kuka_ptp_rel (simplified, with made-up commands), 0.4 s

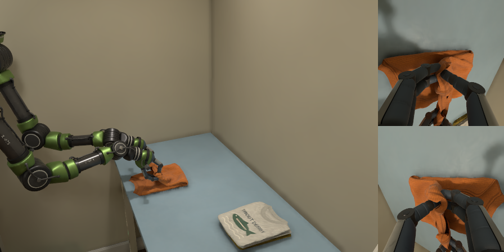R joints -20 12 80 -36 -32 -140, 677 -64 875, 45 0 -89, -89 -1 -45, 0, tips 0 -6 141, 12 7 143, -12 7 143. L joints -19 11 82 -35 -32 -141, 671 72 876, 45 0 -89, 89 0 45, 0, tips 0 7 142, 12 -9 145, -12 -9 145. Torso joints 688. Base. Camera 379 -1366 1693, 31 87 -39, 94 -35 -3

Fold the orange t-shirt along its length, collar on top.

R: PTP_REL {A1 -1.13, A2 -3.39, A3 0.16, A4 -7.90, A5 3.04, A6 8.62}
L: PTP_REL {A1 -1.18, A2 -3.35, A3 -0.19, A4 -8.51, A5 3.24, A6 8.97}
